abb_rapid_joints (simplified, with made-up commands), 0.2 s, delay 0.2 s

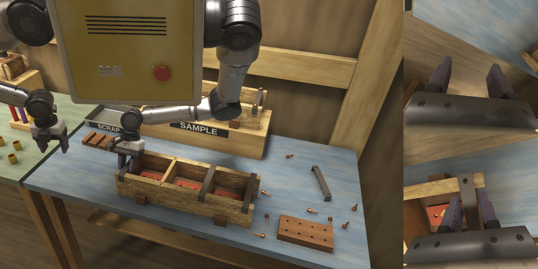R joints 30 5 -99 94 52 -75 110, 128 106 107, -41 13 -91, 30 95 0, 32. L joints -3 79 -68 137 22 -60 75, 130 344 190, 0 0 -100, 0 -100 0, 61. Torso joints 632. Base. Camera -714 -141 888, 80 -2 -60, 0 -100 2
T_ROB_R: MoveAbsJ [29.8,5.1,-98.7,93.8,52.4,-74.9,110.3], v10, fine, tool0;
T_ROB_R: g_MoveTo 31.5;
T_ROB_L: MoveAbsJ [-2.9,79.5,-68.0,136.6,21.8,-59.7,74.6], v10, fine, tool0;
T_ROB_L: g_MoveTo 61.0;
Set_torso [631.9];
Set_base [0.0,0.0,0.0];

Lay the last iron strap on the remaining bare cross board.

T_ROB_R: MoveAbsJ [30.8,6.2,-97.8,98.8,52.8,-78.0,112.8], v150, fine, tool0;
T_ROB_L: MoveAbsJ [-2.9,79.4,-68.0,136.6,21.8,-59.7,74.6], v10, fine, tool0;
